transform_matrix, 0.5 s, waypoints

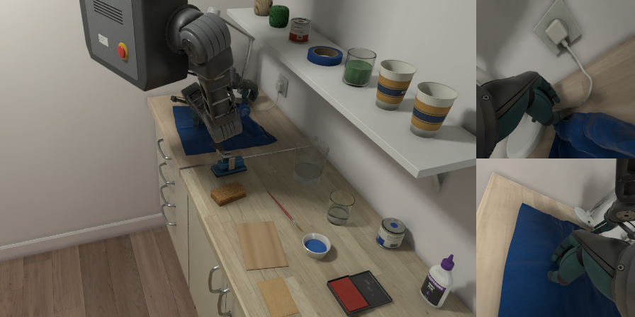R 365 174 19, 0 -1 -100, 85 53 -1, 23, tips 15 28 124, 21 66 126, 4 66 125, -12 66 121. L 700 191 21, 26 10 -96, -96 11 -25, 21, tips 15 -29 124, 21 -65 125, 4 -65 125, -12 -66 122. Base. Camera -646 -1049 958, 59 57 -57, 72 -69 6
right matrix: -0.526 0.850 -0.004 0.365 0.850 0.526 -0.010 0.174 -0.006 -0.009 -1.000 0.019; gripper: 0.023; thumb: 0.015 0.028 0.124; index: 0.021 0.066 0.126; middle: 0.004 0.066 0.125; ring: -0.012 0.066 0.121
left matrix: -0.079 -0.962 0.261 0.700 -0.988 0.110 0.104 0.191 -0.129 -0.250 -0.960 0.021; gripper: 0.021; thumb: 0.015 -0.029 0.124; index: 0.021 -0.065 0.125; middle: 0.004 -0.065 0.125; ring: -0.012 -0.066 0.122
base: 0.000 0.000 0.000

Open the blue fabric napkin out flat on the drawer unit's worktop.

right matrix: -0.527 0.850 -0.005 0.364 0.850 0.527 -0.009 0.173 -0.005 -0.009 -1.000 0.010; index: 0.021 0.067 0.125; middle: 0.004 0.065 0.125; ring: -0.012 0.067 0.121
left matrix: -0.080 -0.962 0.262 0.698 -0.988 0.110 0.104 0.191 -0.129 -0.250 -0.960 0.013; gripper: 0.023; thumb: 0.016 -0.026 0.125; ring: -0.012 -0.067 0.122
